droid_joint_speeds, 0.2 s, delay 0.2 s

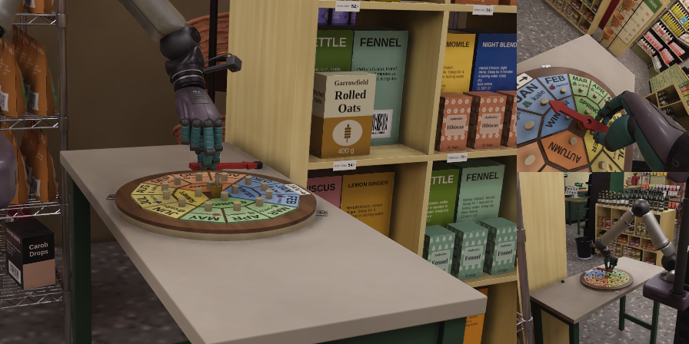R joints -26 34 -10 101 -34 62 128, 497 22 89, 1 0 -100, 0 -100 0, 16, tips 14 27 125, 24 57 126, 6 59 125, -10 43 56, -22 41 51. Torso joints 575. Base. Camera 14 -1238 437, 41 87 -26, 91 -41 5

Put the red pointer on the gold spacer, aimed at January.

[0.01, 0.00, 0.00, 0.02, -0.01, -0.02, 0.00, 0.99, 0.000, 0.000, 0.000, 0.000, 0.000, 0.000, 0.000, 0.000, 0.000, 0.000, 0.000, 0.000, 0.000, 0.000, 0.000, 0.000, 0.000, 0.000, 0.00]
